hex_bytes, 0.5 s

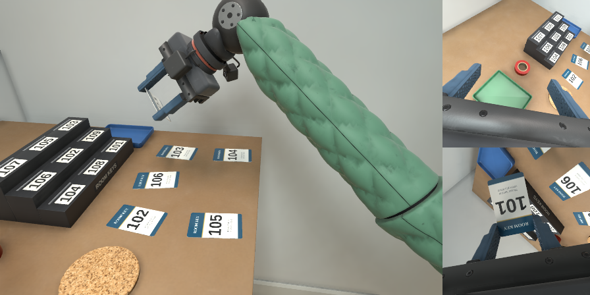R -128 187 502, -76 64 11, 47 67 -57, 53. L -333 127 130, -30 62 72, 93 4 36, 110. Camera 338, 0 50 87, 100 1 0

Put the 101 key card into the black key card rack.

7806589A094A6D0C4C8AA800800800800800800000
